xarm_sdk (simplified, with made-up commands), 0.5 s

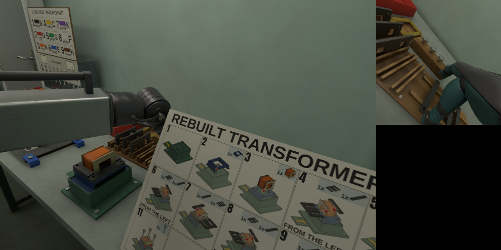R 841 -280 49, 0 -13 -99, 99 11 -1, 93, tips 15 -10 122, 24 104 119, 7 105 123, -8 32 78, -18 32 70. Base. Camera 416 -563 402, 79 45 -42, 53 -84 8
arm.set_servo_cartesian([841.3, -279.6, 49.1, -179.3, 7.3, 96.4])
arm.set_gripper_position(850)
arm.move_thumb(15.1, -10.0, 122.2)
arm.move_index(24.0, 103.5, 119.1)
arm.move_middle(6.6, 105.0, 123.3)
arm.move_ring(-8.3, 31.9, 78.2)
arm.move_little(-18.2, 32.4, 70.4)
base.move(0.0, 0.0, 0.0)

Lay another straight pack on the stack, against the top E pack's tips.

arm.set_servo_cartesian([840.5, -279.9, 41.3, -179.2, 7.6, 95.9])
arm.move_thumb(15.2, -9.9, 122.2)
arm.move_index(24.0, 103.8, 119.7)
arm.move_middle(6.6, 105.1, 123.3)
arm.move_ring(-8.3, 31.8, 77.8)
arm.move_little(-17.9, 32.6, 70.9)
base.move(-0.1, -0.1, 0.0)
